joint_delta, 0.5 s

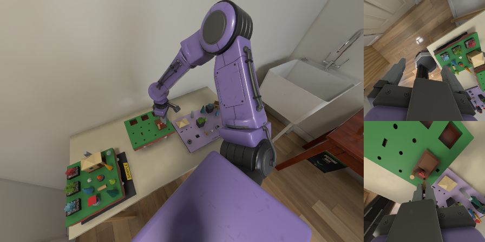R joints 142 22 6 109 -25 -44 3, 475 -287 161, 0 0 -100, 50 -87 0, 10. L joints 153 85 46 117 54 132 -167, 400 390 341, 0 0 -100, 50 -87 0, 94. Torso joints 831. Base. Head -45 53. Camera 102 -53 718, 42 -43 -80, -71 -70 0

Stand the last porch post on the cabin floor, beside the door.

R462486494489498539519490 B500500500
